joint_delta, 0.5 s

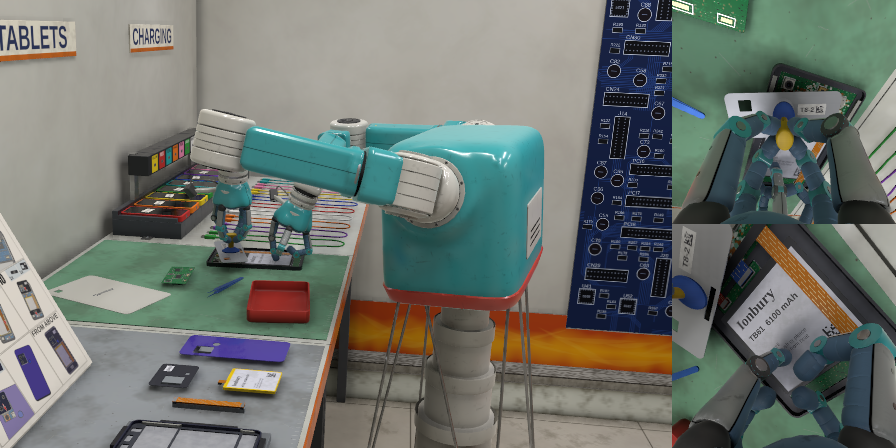R joints 92 21 -78 107 65 -84 -94, 407 47 820, 35 13 -93, -88 -31 -37, 5, tips 0 1 123, 19 0 91, 0 19 91, -19 0 91. L joints 99 46 -84 97 -81 74 64, 490 101 865, 8 -10 -99, 99 -11 9, 11, tips 0 13 121, 12 0 121, 0 -11 121, -12 0 121. Torso joints 319. Base. Camera -283 1464 1303, 35 -90 -25, -93 -38 4

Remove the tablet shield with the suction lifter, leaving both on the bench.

R491497490492498506496506t500494504i500500501m500501500r500500501 L508576483639482496774489t499469473i462503463m498537466r540502452
